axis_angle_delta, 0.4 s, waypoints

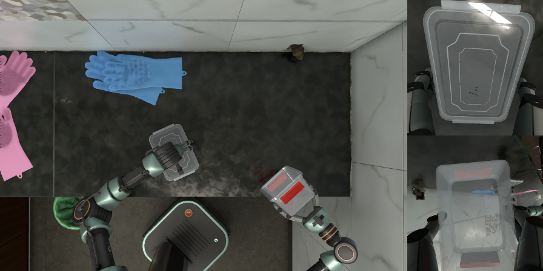R 607 32 173, 4 93 -37, -100 5 0, 109, tips 0 -61 147, 12 63 147, -12 66 148. L 408 427 15, 0 0 -100, -94 35 0, 126, tips 0 82 142, 12 -78 144, -12 -78 144. Camera 524 397 1198, 1 -1 -100, 71 -71 1

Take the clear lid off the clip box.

right position: 0.0 0.0 0.0; gripper: 9.4; thumb: 0.0 2.1 0.1; index: 0.0 -2.5 0.2; middle: 0.0 -0.4 0.1
left position: 0.0 0.0 0.0; thumb: 0.0 1.3 -0.8; index: 0.0 -1.4 -0.9; middle: 0.0 -1.2 -0.8
